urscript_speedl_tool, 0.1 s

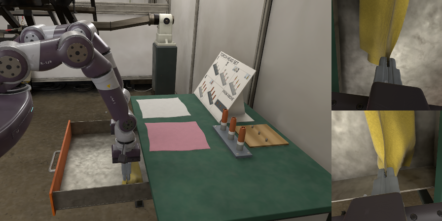R -118 622 794, 0 100 0, 98 0 20, 3. L -160 622 993, 0 100 1, -98 0 -21, 3. Base. Camera 1414, 2 41 91, 100 -4 0

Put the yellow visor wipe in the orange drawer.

speedl(in_tool([-0.002, -0.064, 0.060, 0.00, 0.00, 0.00]), a=5) # right
rq_move(240) # right
speedl(in_tool([0.007, 0.066, 0.058, 0.00, 0.00, 0.00]), a=5) # left
rq_move(241) # left
set_base([0.000, 0.000, 0.00])
